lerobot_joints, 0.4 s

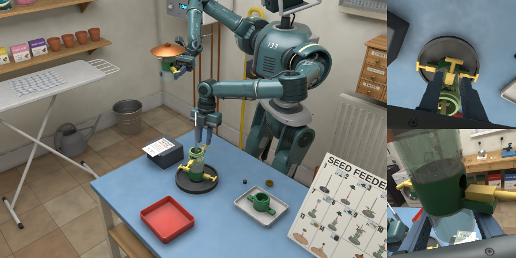R joints 128 27 -132 114 -8 -33 -46, 557 10 1236, 75 63 -18, 64 -77 0, 57. L joints 105 44 -112 100 -91 78 -85, 500 230 1042, 13 11 -99, -63 77 1, 27. Torso joints 485. Base. Camera 911 1218 1788, -29 -79 -54, -93 36 -2
{"right_j1.pos": 127.8, "right_j2.pos": 26.6, "right_j3.pos": -132.3, "right_j4.pos": 113.8, "right_j5.pos": -8.3, "right_j6.pos": -32.6, "right_j7.pos": -45.8, "right_grip.pos": 51, "left_j1.pos": 104.6, "left_j2.pos": 43.6, "left_j3.pos": -111.9, "left_j4.pos": 99.8, "left_j5.pos": -91.4, "left_j6.pos": 77.8, "left_j7.pos": -85.3, "left_grip.pos": 24, "t1.pos": 485.0, "forward.pos": 0.0, "left.pos": 0.0, "turn_left.pos": 0.0}

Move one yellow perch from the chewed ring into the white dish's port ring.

{"right_j1.pos": 127.9, "right_j2.pos": 26.6, "right_j3.pos": -132.3, "right_j4.pos": 113.9, "right_j5.pos": -8.4, "right_j6.pos": -32.7, "right_j7.pos": -45.8, "right_grip.pos": 44, "left_j1.pos": 101.8, "left_j2.pos": 43.3, "left_j3.pos": -112.8, "left_j4.pos": 97.9, "left_j5.pos": -93.8, "left_j6.pos": 75.0, "left_j7.pos": -85.3, "left_grip.pos": 24, "t1.pos": 485.1, "forward.pos": 0.0, "left.pos": 0.0, "turn_left.pos": 0.0}
